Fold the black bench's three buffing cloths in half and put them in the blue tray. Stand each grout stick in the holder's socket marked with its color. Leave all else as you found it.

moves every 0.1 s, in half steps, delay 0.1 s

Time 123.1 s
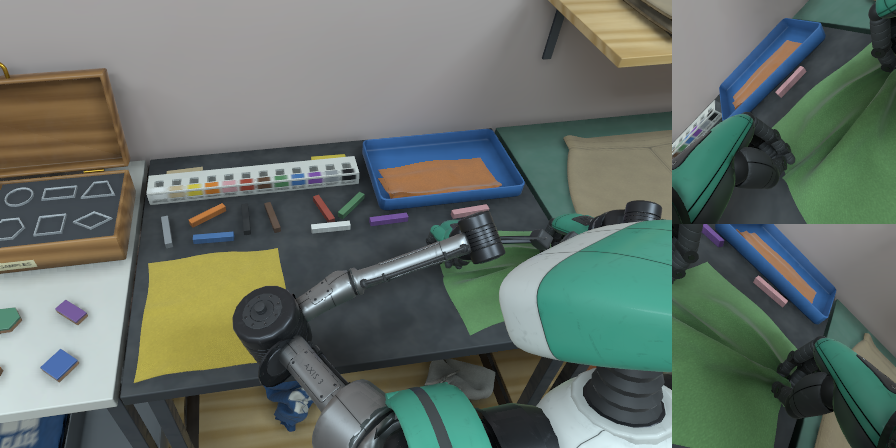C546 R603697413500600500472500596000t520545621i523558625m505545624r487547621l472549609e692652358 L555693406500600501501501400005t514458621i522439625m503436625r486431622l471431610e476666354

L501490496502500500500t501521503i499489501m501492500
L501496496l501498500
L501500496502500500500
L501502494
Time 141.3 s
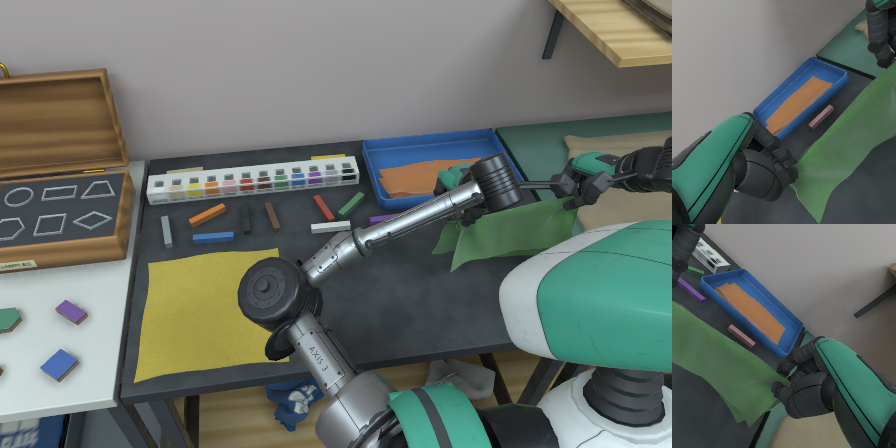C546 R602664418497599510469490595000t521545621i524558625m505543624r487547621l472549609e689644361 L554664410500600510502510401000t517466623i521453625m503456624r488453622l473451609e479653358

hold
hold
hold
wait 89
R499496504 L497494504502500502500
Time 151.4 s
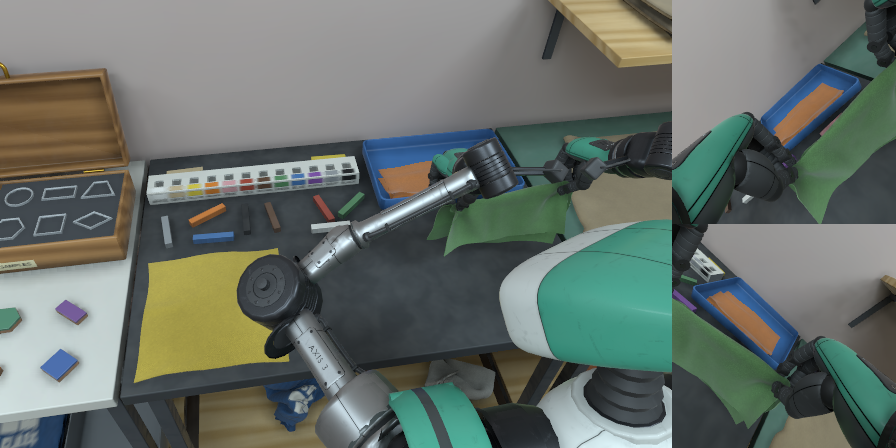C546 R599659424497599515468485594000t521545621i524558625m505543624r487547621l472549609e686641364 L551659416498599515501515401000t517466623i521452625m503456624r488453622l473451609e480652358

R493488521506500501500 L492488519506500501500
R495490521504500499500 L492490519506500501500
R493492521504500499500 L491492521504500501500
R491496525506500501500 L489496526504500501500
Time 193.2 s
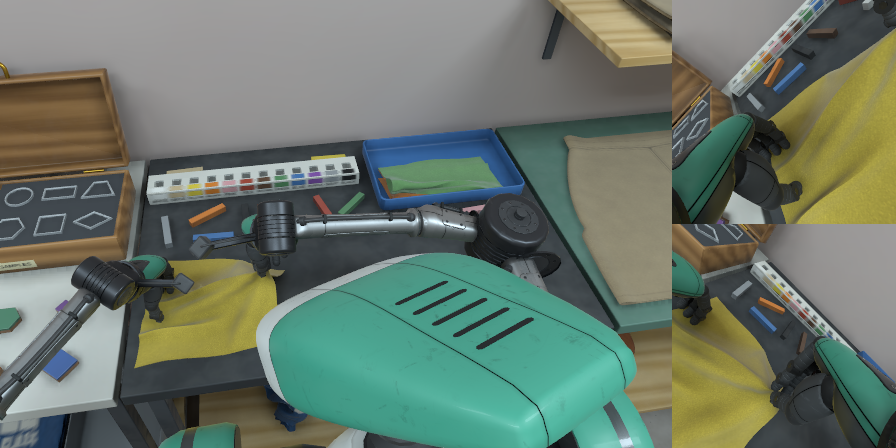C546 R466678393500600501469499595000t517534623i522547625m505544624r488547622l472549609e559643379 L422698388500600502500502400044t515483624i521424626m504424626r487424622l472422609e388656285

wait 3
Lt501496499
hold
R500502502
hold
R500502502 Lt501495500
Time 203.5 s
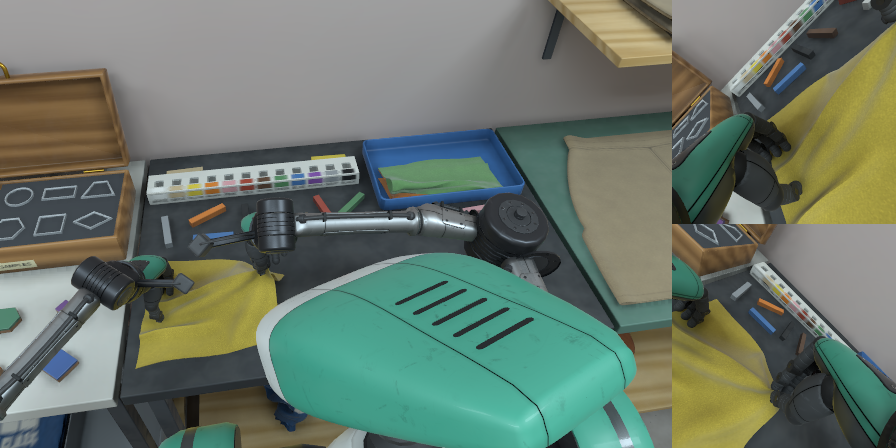C546 R466678394500600501469499595000t517534623i522548625m505544624r488547622l472549609e559643379 L422698388500600502500502400040t515483624i521428626m504427626r487428622l472425609e388656285

Lt500499500i500506500m500506500r500505500l500504500
Li500506500m500505500r500505500l500505500
Li500506500m500506500r500505500l500505500
Li500506499m500506499r500505500l500505500
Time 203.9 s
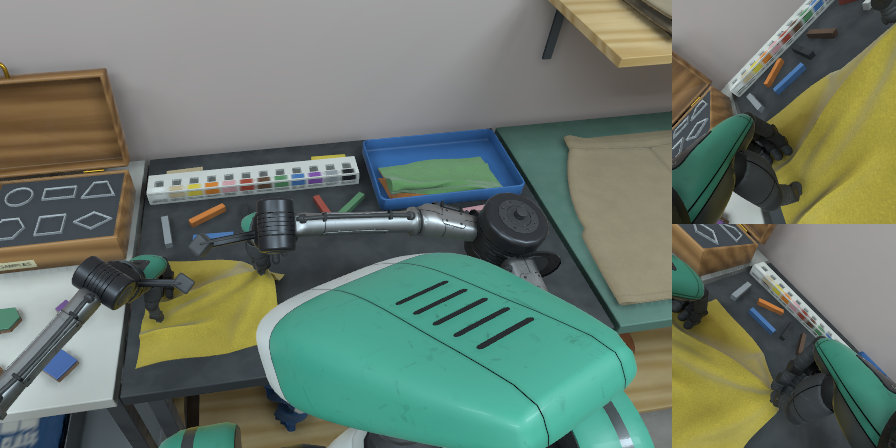C546 R466678394500600501469499595000t517535623i522548625m505544624r488547622l472549609e559643379 L422698388500600502500502400035t514484624i521435626m504433626r487435622l472431609e388656285

Li500507499m500506499r500505500l500506500
Li500507499m500506499r500505500l500506500
Li500504500m500505500r500505500l500506500
Li500504500m500504500r500505500l500506500
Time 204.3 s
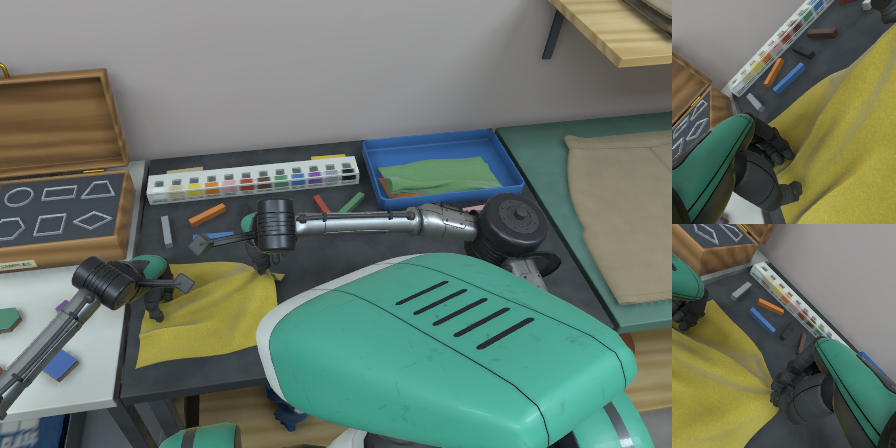C546 R466678394500600501469499595000t517535623i522548625m505544624r488547622l472549609e559643379 L422698388500600502501502400026t514483624i521443625m504441625r487441622l472438610e388656285

Li500504500m500504500r500505500l500506500
Li500505500m500505500r500505500l501506500
Li500506500m500505500r500506500l501506500
Li500506499m500505500r500506500l500506500
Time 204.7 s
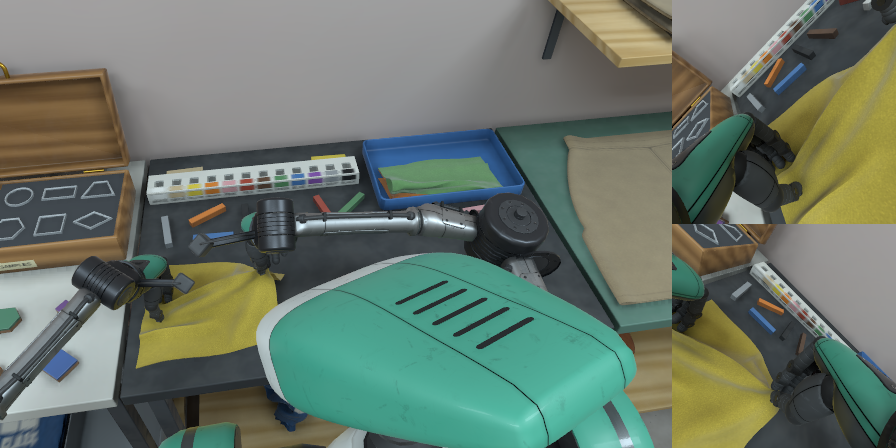C546 R466678394500600501469499595000t517535623i522548625m505544624r488547622l472549609e559643379 L422698388500600502501502400022t515484624i522446626m504447625r487448622l472446610e388656285

L500508498i499502499m500505500r500505500
Lm500505500
Lt501483498i499508498m501502499
Lt503468492i499515494m501506496
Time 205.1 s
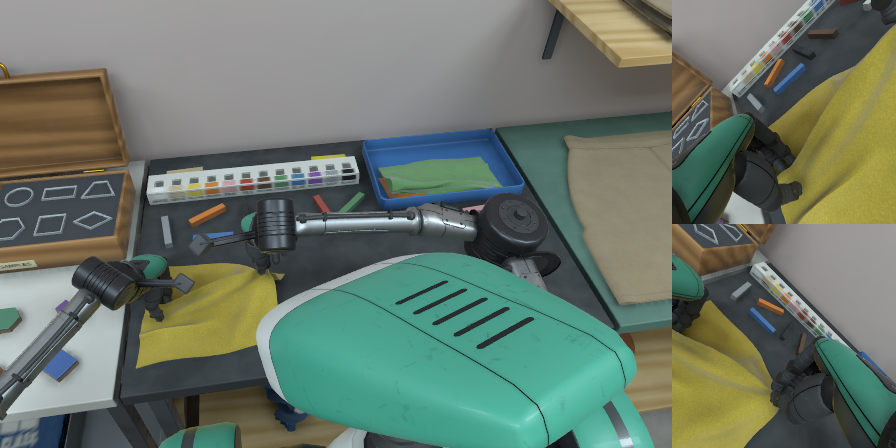C546 R466678394500600501469499595000t517535623i522548625m505544624r488547622l472549609e559643379 L422698388500600502500502400019t514483624i521449625m504451626r487453622l472450610e388656285

Lt505458485i498522490m501510494
Lt504466486m501509495
Lt504468486m501509496
Lt504469486i497517490
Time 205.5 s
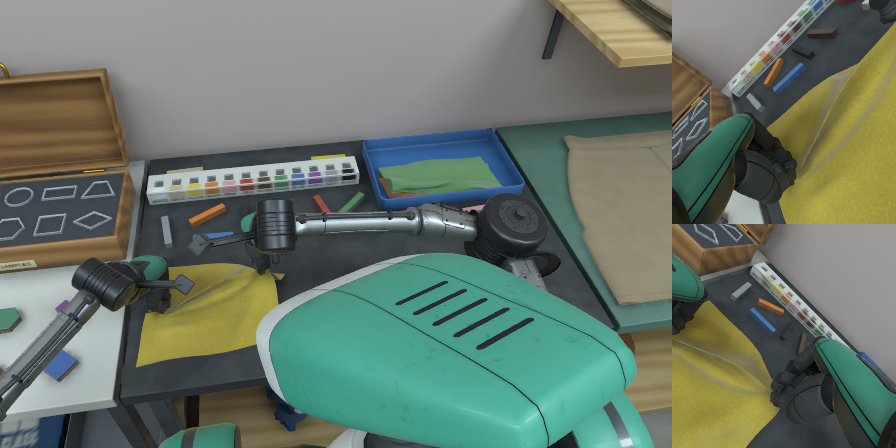C546 R466678394500600501469499595000t517535623i522548625m505544624r488547622l472549609e559643379 L422698388500600502500502400000t515466622i521456623m503456622r487453622l472450610e388656285

Lt505469486
hold
Li497518490
hold
hold
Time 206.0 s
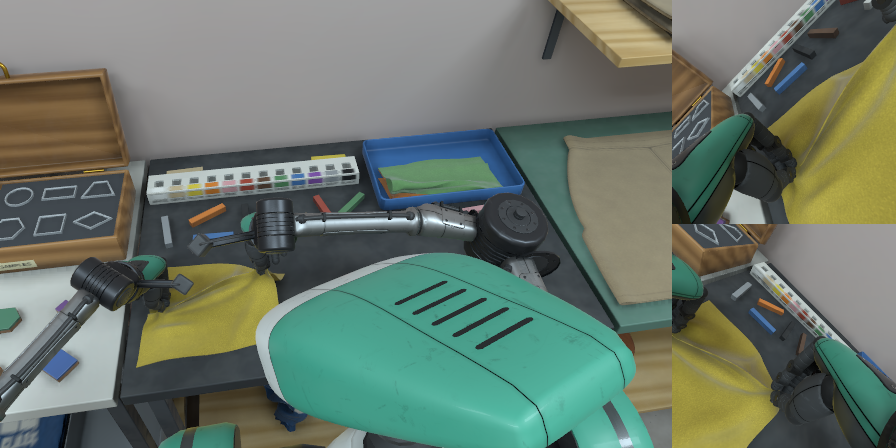C546 R466678394500600501469499595000t517535623i522548625m505544624r488547622l472549609e559643379 L422698388500600502501502400000t515464622i521454624m506455623r487453622l472450610e388656285

hold
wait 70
L502504500
L502500500
L502496500
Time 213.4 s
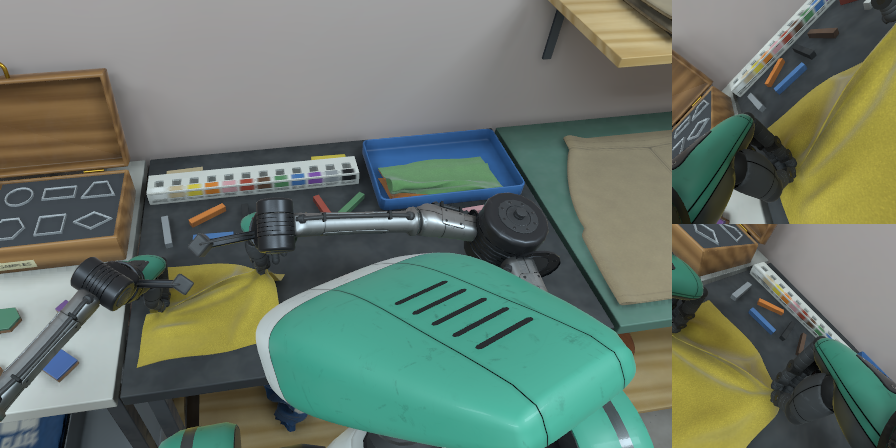C546 R466678394500600501469499595000t517535623i522548625m505544624r488547622l472549609e559643379 L422698388500600502501502400000t515464622i521454624m506455623r487453622l472450610e388656285

R500498500 L500492498
L500490498
L500488498
R500498500 L500486500
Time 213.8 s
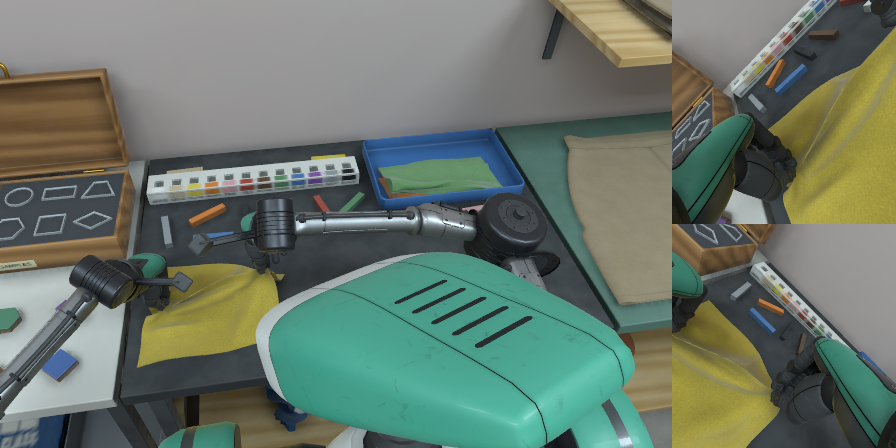C546 R466678394500600501469499595000t517535623i522548625m505544624r488547622l472549609e559643379 L422696388500600502500502400000t515464622i521454624m506455624r487453622l472450610e388656285

L500484500
R502498500 L498482500
R502498500 L498478500
R502496500 L498476500
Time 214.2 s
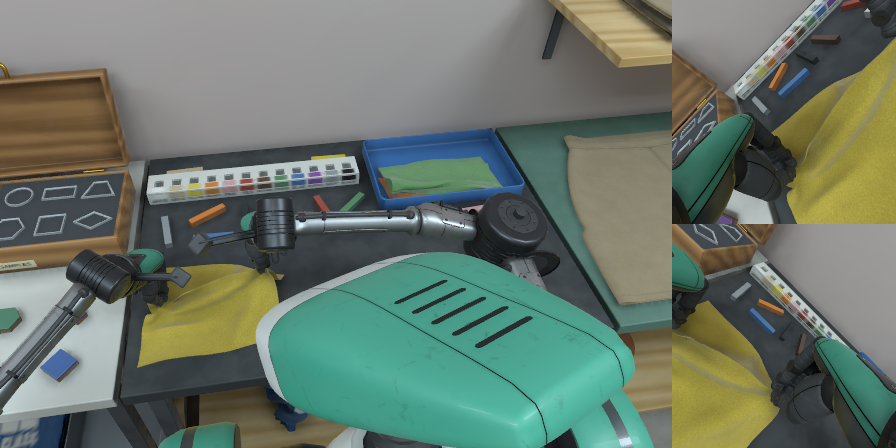C546 R466678394500600501469499595000t517535623i522548625m505544624r488547622l472549609e559643379 L422693388500600502500502400000t515463622i521454624m506455624r487453622l472450610e388656285

R502496502 L498474500502500500500
R502496502502500502500 L498472500
R502494502 L498472498
R502492502502498500500 L498472500502502500500
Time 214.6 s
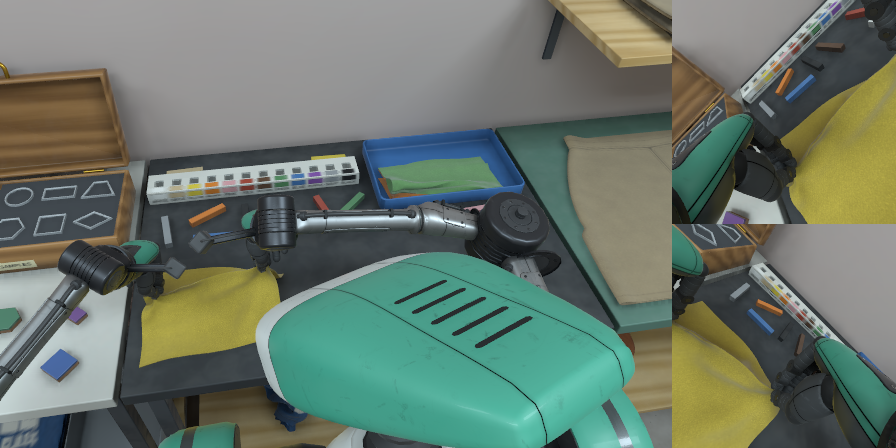C546 R466677394499600502469498595000t517535623i522548625m505544624r488547622l472549609e560642379 L421687388500600503501503400000t515463622i521454624m506455624r487453622l472450610e388655286

R502492502502498500500 L498470500
R500494502502498502500 L498472500
R500494502502500502500 L498474500502500500500
R502494502502500502500 L496474501
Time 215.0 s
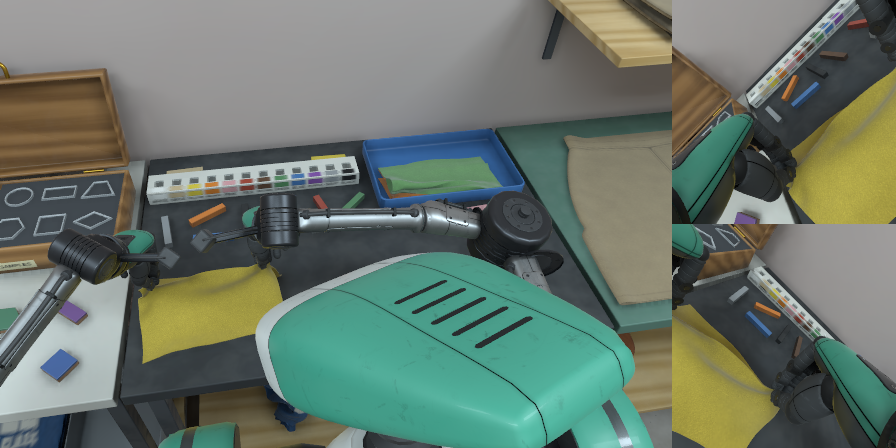C546 R466675395499600503468497595000t517536623i522548625m505544624r488547622l472549609e561642379 L421681388500600504500504400000t515463622i521454624m506455624r487453622l472450610e388655286

R502494502 L496476499
R502494502502498500500 L500480500
L500484500
R500498500502500500500 L500490500502500500500
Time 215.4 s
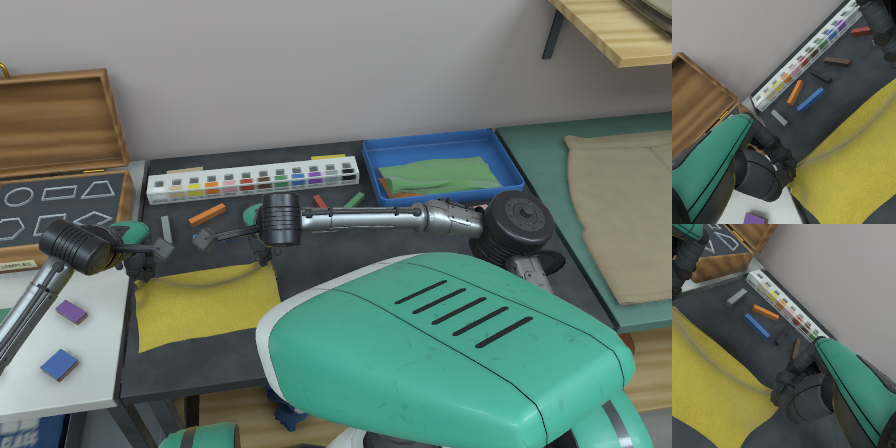C546 R467674395498600504467495594000t517536623i522548625m505544624r488547622l472549609e561642379 L420676388500600505500505400000t515463622i521454624m506455624r487453622l472450610e388655287

hold
hold
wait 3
R502498498
hold
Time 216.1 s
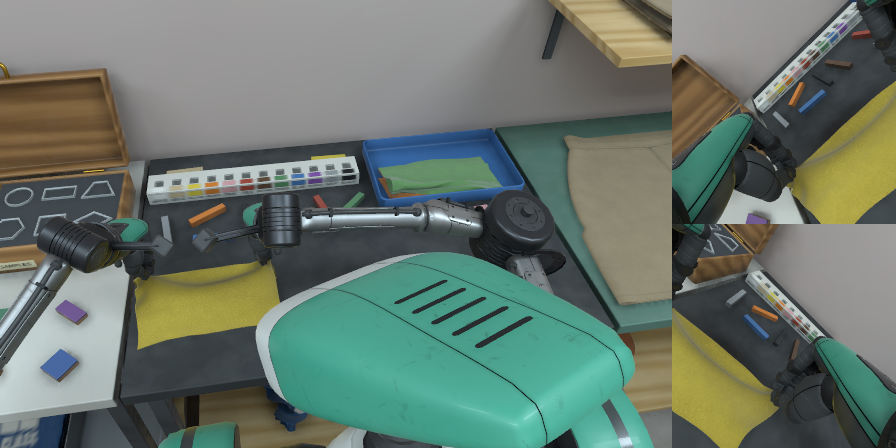C546 R467674395498600505467495594000t517536623i522548625m505544624r488547622l472549609e561641379 L420675389501600506500506400000t515463622i521454624m506455624r487453622l472450610e388655287

hold
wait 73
R500498500 L500498500
R502492502 L500492500
R502486502 L502486500502500502500
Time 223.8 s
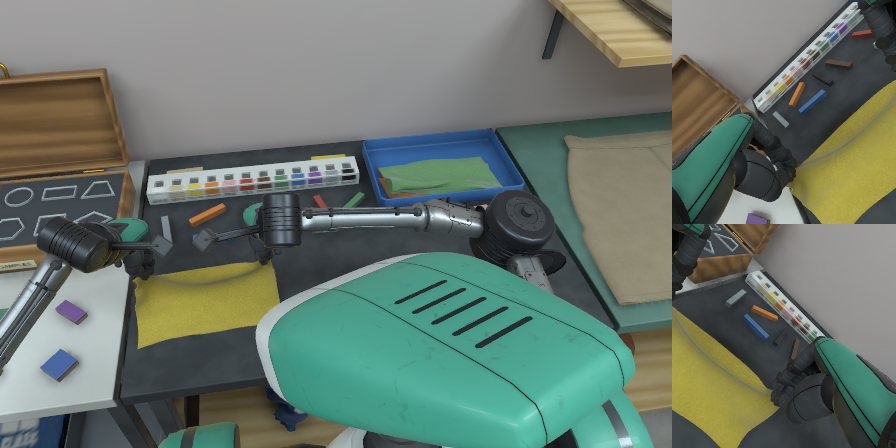C546 R467674395498600505467495594000t516536623i522548625m505544624r488547622l472549609e561641379 L420675389501600506500506400000t515463622i521454624m506455624r487453622l472450610e388655287

R504482501502500500500 L504482501
R504480501 L506480501
R504478503504500501500 L506476501502500502500
R506476503 L504474501
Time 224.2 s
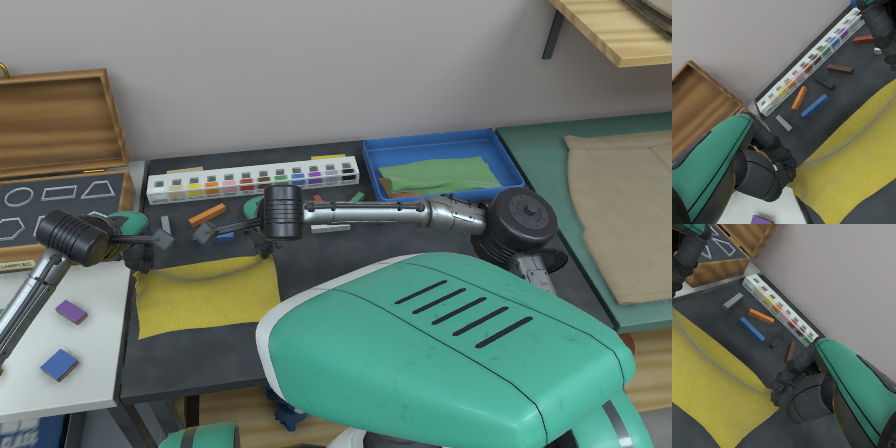C546 R468669396498600507467493594000t516536623i522548625m505544624r488547622l472549609e562640378 L421670389499600507500507400000t515463622i521454624m506455624r487453622l472450610e388655289

R506474503502500500500 L504474501502500500500
R506474503502500500500 L506474501504500499500
R504474503504500499500 L506474501504500501500
R506474503504500499500e508484497 L506472501
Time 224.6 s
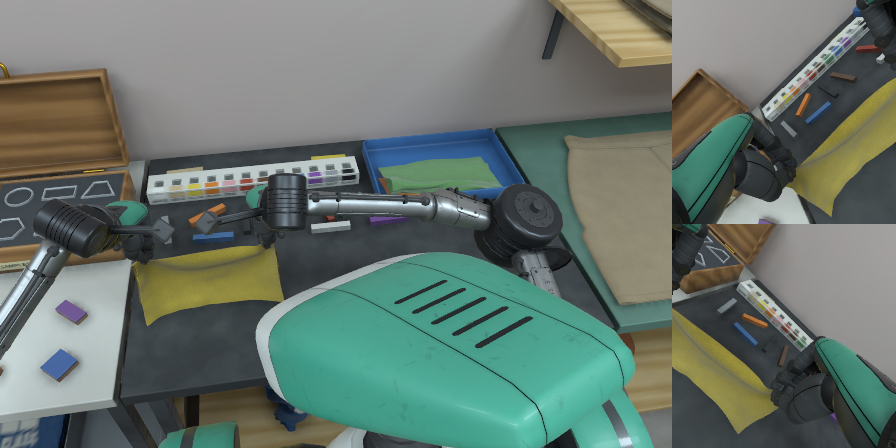C546 R469664397498600509467491594000t516536623i522548625m505544624r488547622l472549609e563637378 L422665390499600510500510400000t515463622i521454624m506455624r487453622l472450610e388655292

R506476503504498499500e508484497 L506472503502502502500
R507478505e506488497 L508476503502502502500
R507478505502500500500 L508478503502500502500
R508482503504500501500 L508482503504500499500
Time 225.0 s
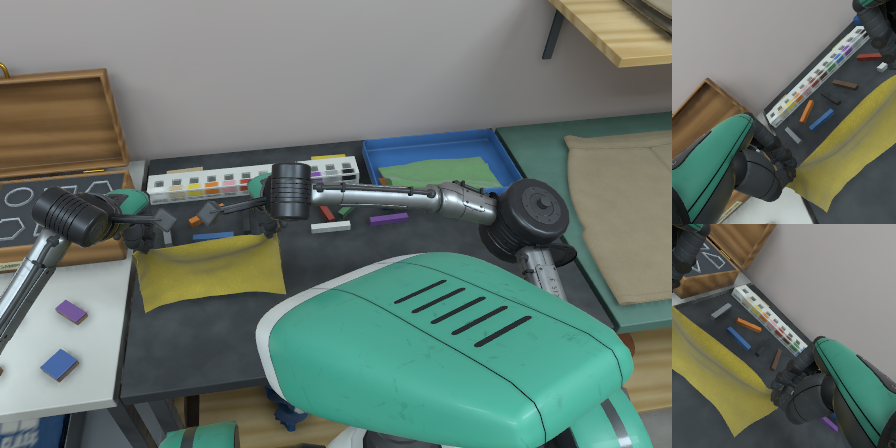C546 R470660398498599511467489594000t516536623i522548625m505544624r488547622l472549609e564635377 L423660390498599511499511401000t515463622i521454624m506455624r487453622l472450610e388655294

R515490506 L515488504
R522492511502500500500 L523492509502500502500m499508496
R528494512502500500500 L528494512502500502500
R532496512 L530494514
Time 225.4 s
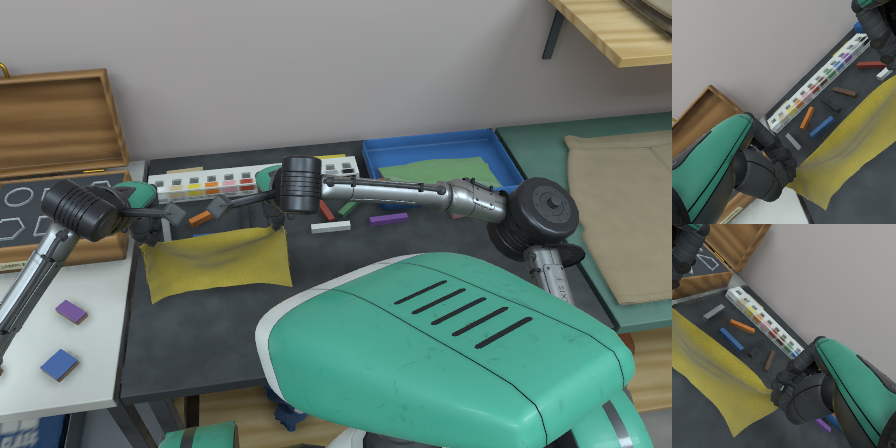C546 R474657400498599513467487593000t516536623i522548625m505544624r488547622l472549609e567634377 L427658392498599513499513401000t515463622i521454624m506455624r487453622l472450610e389655298

R532496512502500500500 L532494514502500500500
R532494516502500500500 L534496514504500499500
R536494515502500500500 L536496515e508496529
R538496515504500499500 L536494515502500502500
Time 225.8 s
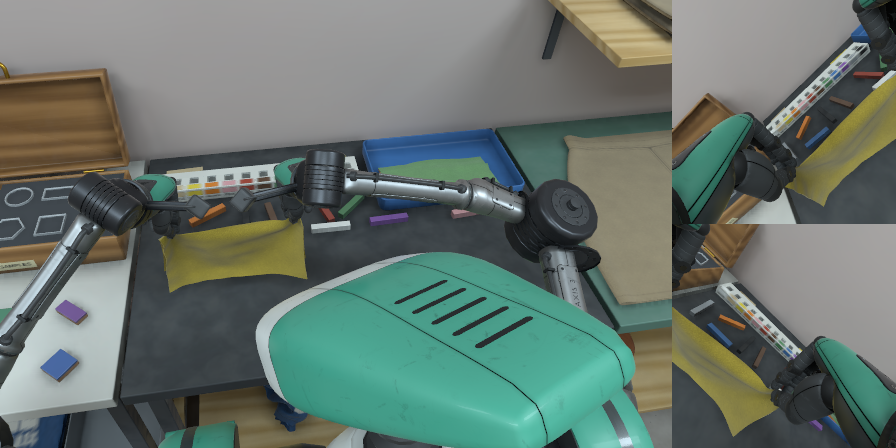C546 R482656404498599515467485593000t516536623i522548625m505544624r488547622l472549609e575636378 L435657396498599515499515401000t515463622i521454624m506455624r487453622l472450610e391656307

R539496517e540498495 L539494517502500502500
R539494517502500502500 L541496517504500499500
R541494517 L541494517504500499500
R543496517502500500500 L543496517
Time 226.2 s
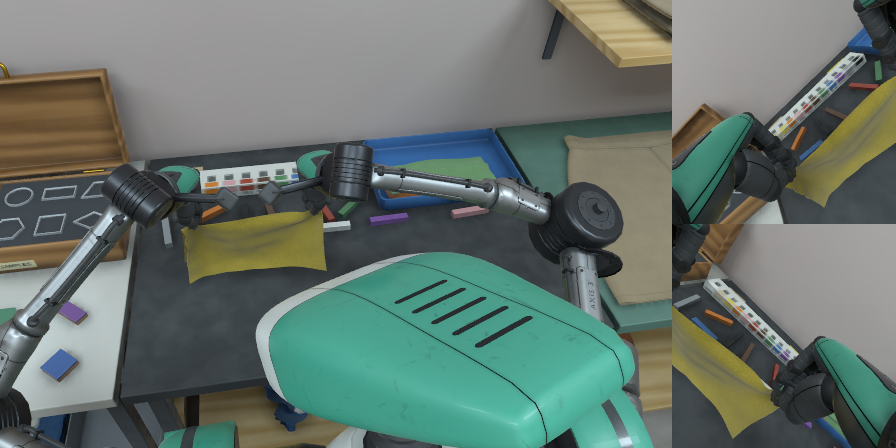C546 R490655408497599517467483593000t516536623i522548625m505544624r488547622l472549609e584636377 L444655400498598517499517402000t515463622i521454624m506455624r487453622l472450610e394655315

R543496517 L543496519502500502500
R543496519502500500500 L543496519504500501500
R543496519502500500500 L543494519
R545496518502500500500 L543496519502500500500
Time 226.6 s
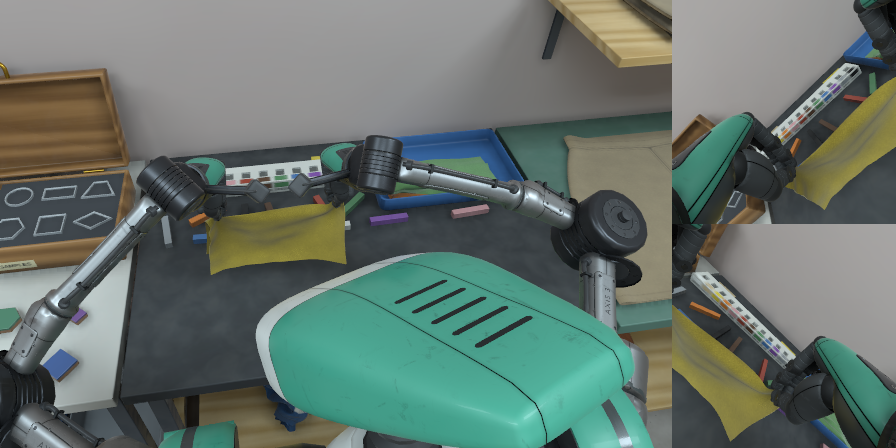C546 R499655412497598518467482592000t516536623i522548625m505544624r488547622l472549609e590638376 L452655404497598519499519402000t515463622i521454624m506455624r487453622l472450610e397655321

R544496516502500500500 L543496519
R543496517504502501500 L543496519504500499500
R541496517 L543496517
R541496517502500500500e534500483 L541496517502500502500
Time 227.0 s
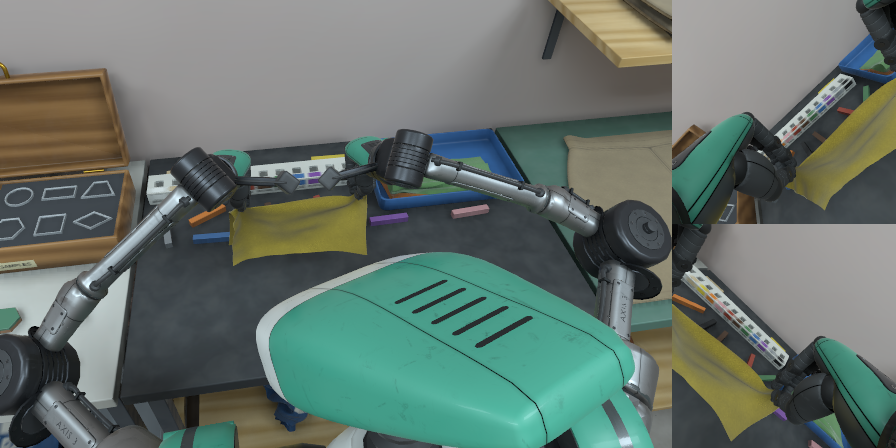C546 R508654416496598520467480592000t516536623i522548625m505544624r488547622l472549609e598640373 L461654408497598521499521402000t515463622i521454624m506455624r487453622l472450610e402655330

R541496517 L539496517502500502500
R538496515502500500500 L539496517
R536496515 L538496515502500500500e521490523
R536498515502500500500 L536496513504500499500
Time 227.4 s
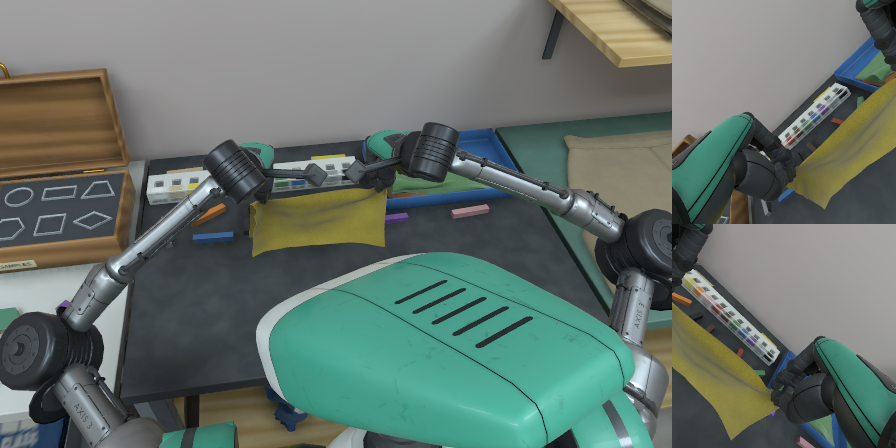C546 R517653420497598522467478592000t516536623i522548625m505544624r488547622l472549609e605641370 L470653412496598522499522402000t515463622i521454624m506455624r487453622l472450610e408654337

R534498514 L534496514
R532496512502500502500 L532498514
R528496512 L528496512502500500500
R526496511502500500500 L526496511
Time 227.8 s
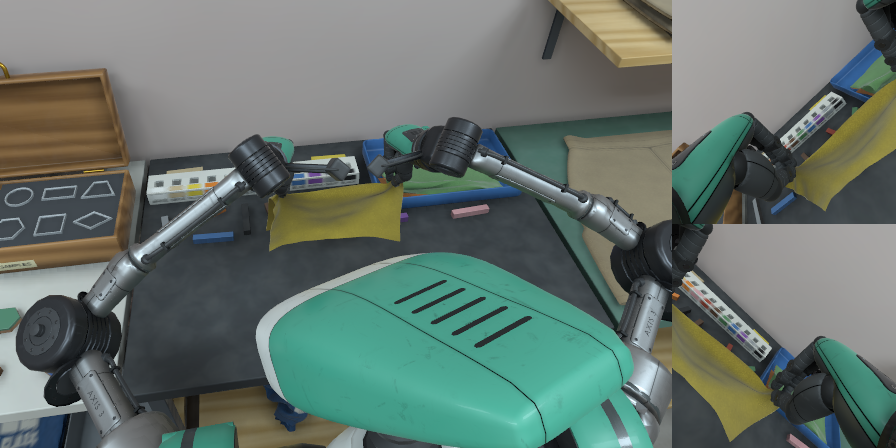C546 R524653423496597523467477592000t516536623i522548625m505544624r488547622l472549609e611643367 L477653415496597523499523403000t515463622i521454624m506455624r487453622l472450610e413652341

R523496509 L523496509
R521498507502500500500 L519498508502500500500
R513500504 L513498504
hold
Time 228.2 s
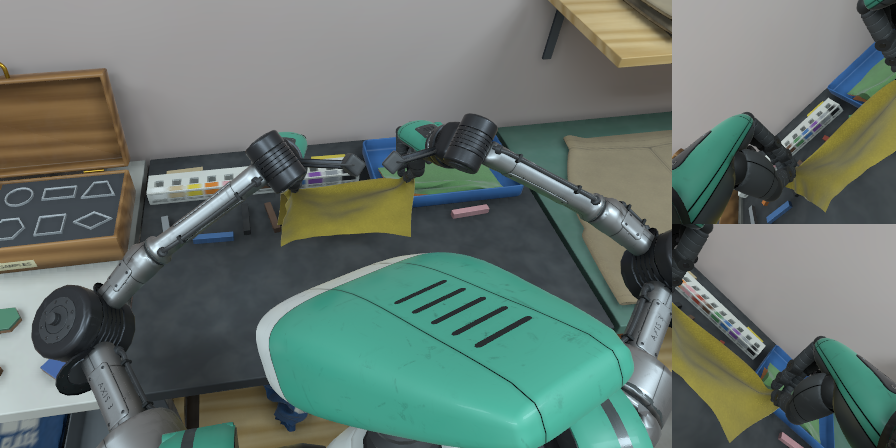C546 R529653426496597524467476591000t516536623i522548625m505544624r488547622l472549609e614644365 L482652418496597524499524403000t515463622i521454624m506455624r487453622l472450610e417651345

hold
hold
hold
hold
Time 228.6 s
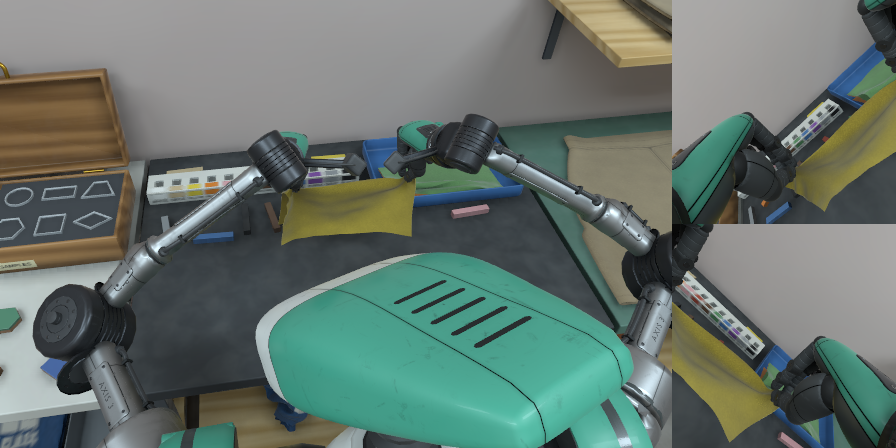C546 R529653426496597524467476591000t516536623i522548625m505544624r488547622l472549609e615644364 L482652418496597524499524403000t515463622i521454624m506455624r487453622l472450610e417651345

R500498500
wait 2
B500494500
B500483499
B500471499
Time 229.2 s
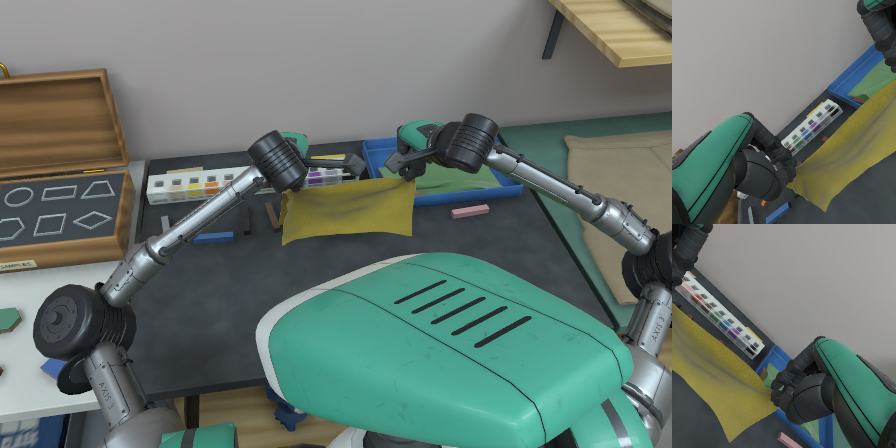C546 R530652426496597524467476591000t516536623i522548625m505544624r488547622l472549609e618644365 L483652418497597524499524403000t515463622i521454624m506455624r487453622l472450610e420651346

B500461499
B500451499
L504500499500500502500 B500445499
B500442499
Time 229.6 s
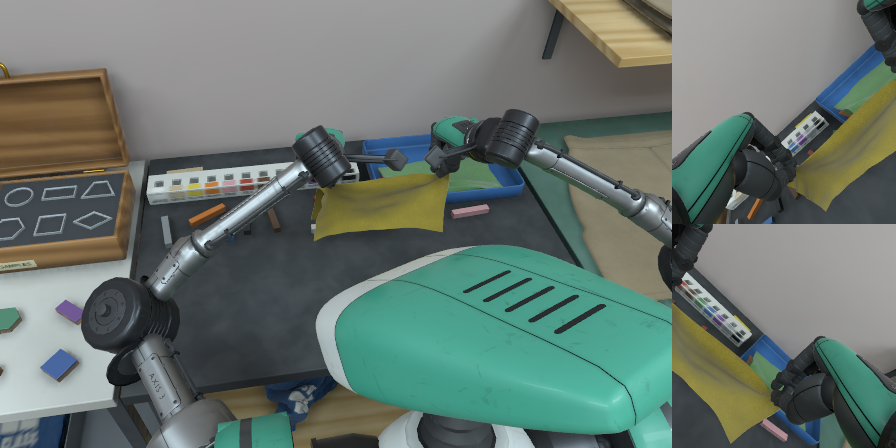C546 R546652429496597524467476591000t516536623i522548625m505544624r488547622l472549609e632644367 L499652421497597524499524403000t515463622i521454624m506455624r487453622l472450610e434651348

B500441498
B500443499
B500448499
B500455499
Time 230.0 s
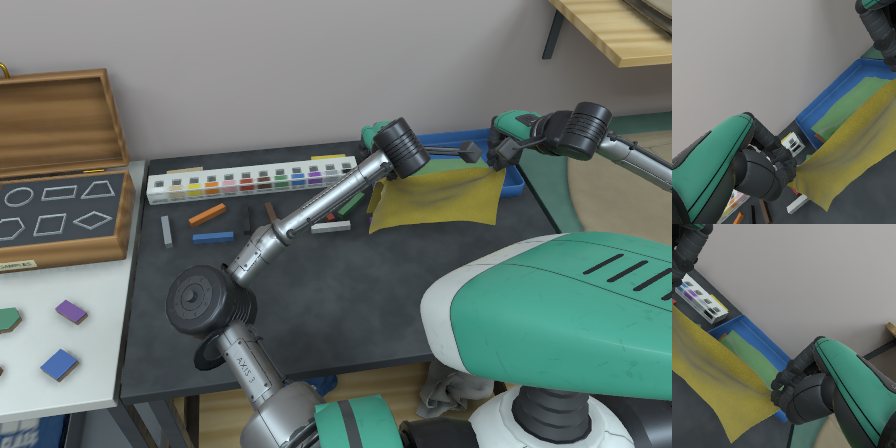C546 R572653434496597524468476592000t516536623i522548625m505544624r488547622l472549609e657644371 L525653426496597524498524403000t515463622i521454624m506455624r487453622l472450610e460651354

B500465499
B500477499
hold
hold
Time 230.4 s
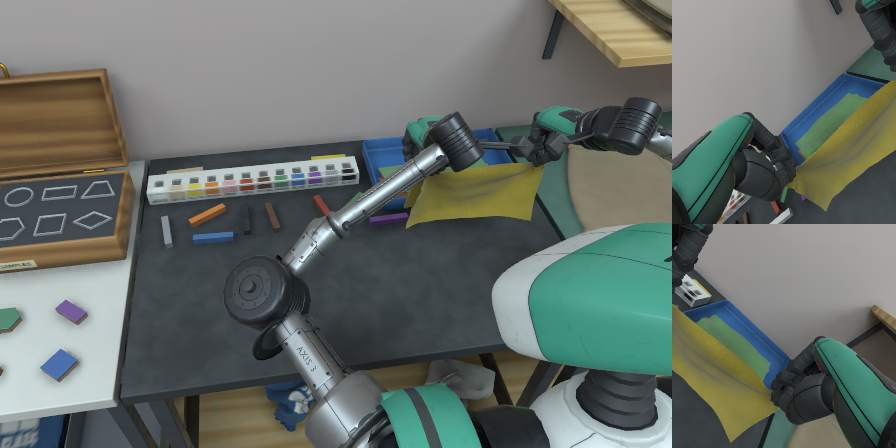C546 R589653437496597524468476592000t516536623i522548625m505544624r488547622l472549609e673644374 L542652429496597524498524403000t515463622i521454624m506455624r487453622l472450610e475651357

hold
hold
hold
hold
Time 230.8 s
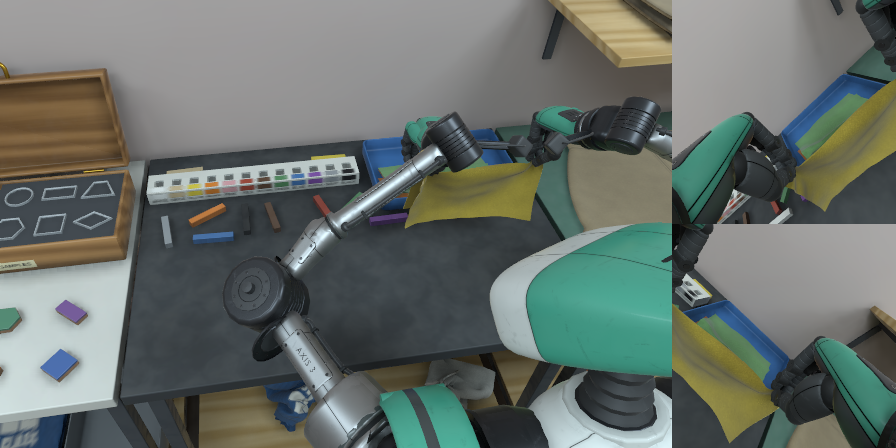C546 R588652436496597524468476592000t516536623i522548625m505544624r488547622l472549609e673644374 L541653429496597524498524403000t515463622i521454624m506455624r487453622l472450610e476651357

hold
hold
hold
hold
